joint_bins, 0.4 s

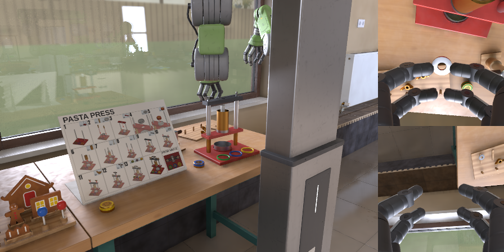R joints 38 19 71 35 129 147 1, 543 -516 370, 24 -3 -97, 9 100 -1, 48, tips 18 -32 146, 18 32 147, -18 31 146, -18 -32 146. L joints -41 9 71 23 46 -128 2, 471 -134 209, -1 0 -100, -10 99 0, 18, tips 19 18 131, 18 -17 131, -18 -11 129, -18 12 129. Torso joints 829. Base. Camera -589 798 509, 76 -58 -28, -61 -79 -2

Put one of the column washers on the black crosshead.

126 135 119 127 130 124 132 98 128 128 128 128 128 128 128 128 128 128 128 128 129 136 120 125 127 131 125 7 128 128 128 128 129 128 128 129 127 128 127 128 128 127 128 128
